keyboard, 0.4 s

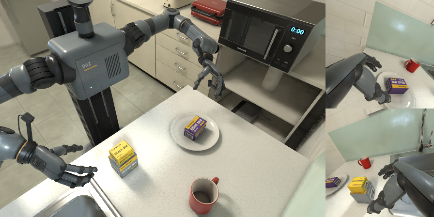R -233 557 317, 64 62 45, 59 -1 -81, 85, tips 17 -4 124, 28 98 125, 6 98 125, -17 98 121. L 187 554 641, -41 57 -71, -87 0 50, 76, tips 16 -1 124, 28 -93 125, 6 -93 125, -13 -41 67. Camera 682, 1 72 69, 100 -1 0

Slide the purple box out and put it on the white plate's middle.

esc
